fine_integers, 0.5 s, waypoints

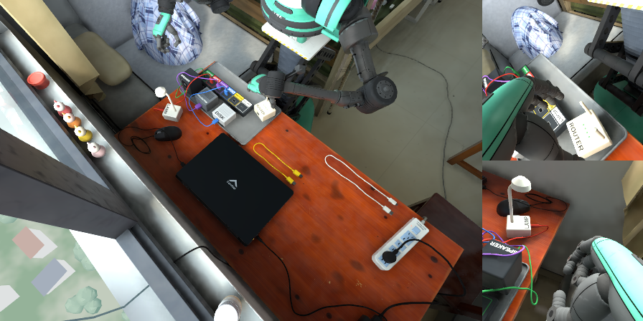R 462 -291 135, 0 37 -93, 100 0 0, 14, tips 18 26 106, 17 68 108, 6 43 75, -10 40 66, -22 39 60. L 362 159 135, -15 4 -99, 28 96 0, 86, tips 15 4 124, 21 -98 125, 4 -97 125, -12 -98 122, -28 -98 106. Base. Camera 833 538 878, -26 -31 -91, -71 70 -3
46151,-29070,13529,-20144,-20134,-3898,1391,1766,2646,10603,1714,6760,10780,620,4313,7468,-971,4013,6590,-2153,3936,5971,36216,15858,13462,-4180,-29532,-301,8644,1487,392,12414,2096,-9764,12548,401,-9741,12514,-1229,-9812,12188,-2809,-9819,10561,0,0,0

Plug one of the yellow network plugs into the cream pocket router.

46216,-29195,10995,-20142,-20130,-3900,1454,1758,2628,10603,1703,6712,10772,617,4306,7470,-980,4026,6522,-2136,3939,5980,36211,15744,10138,-4180,-29533,-316,8551,1500,321,12412,2090,-9674,12539,405,-9706,12514,-1224,-9772,12185,-2814,-9758,10536,-28,23,-3
